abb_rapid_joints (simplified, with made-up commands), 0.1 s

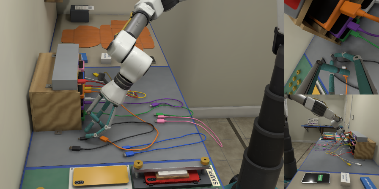R joints 62 29 -81 70 -145 62 69, 730 -161 882, 55 -15 -82, -79 21 -57, 46, tips 0 53 155, 15 9 200, -15 9 199. Torso joints 520. Base. Camera 1068 762 1596, -44 -74 -50, -87 48 5
MoveAbsJ [61.9,28.6,-80.9,70.3,-145.2,61.5,69.1], v10, fine, tool0;
g_MoveTo 46.0;
Set_thumb [0.0,53.1,154.5];
Set_index [15.0,8.9,199.6];
Set_middle [-15.3,9.0,199.5];
Set_torso [520.1];
Set_base [0.0,0.0,0.0];

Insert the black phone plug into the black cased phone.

MoveAbsJ [61.0,26.9,-80.8,66.6,-146.0,59.1,68.5], v150, fine, tool0;
g_MoveTo 46.1;
Set_thumb [0.0,53.5,154.5];
Set_index [15.1,9.1,199.6];
Set_middle [-15.0,9.3,199.3];
Set_base [0.0,0.1,0.0];
